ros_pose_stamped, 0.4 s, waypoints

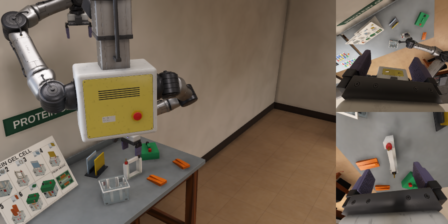R 333 -132 169, 0 0 -100, 88 48 0, 94. L 460 81 781, 1 0 -100, 0 -100 0, 94. Base. Camera -1279 225 1069, 87 -31 -38, -33 -94 1
right_pose: {position: {x: 0.3334, y: -0.1318, z: 0.1687}, orientation: {x: 0.510, y: 0.860, z: 0.001, w: 0.000}}
right_gripper: {position: 0.0940}
left_pose: {position: {x: 0.4598, y: 0.0807, z: 0.7811}, orientation: {x: 1.000, y: -0.001, z: 0.004, w: 0.001}}
left_gripper: {position: 0.0940}
base: {forward: 0.0000, left: 0.0000, turn_left: 0.000}

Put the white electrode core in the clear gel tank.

right_pose: {position: {x: 0.3349, y: -0.1343, z: 0.1227}, orientation: {x: 0.516, y: 0.857, z: 0.001, w: 0.000}}
right_gripper: {position: 0.0540}
left_pose: {position: {x: 0.4597, y: 0.0808, z: 0.7810}, orientation: {x: 1.000, y: -0.001, z: 0.004, w: 0.001}}
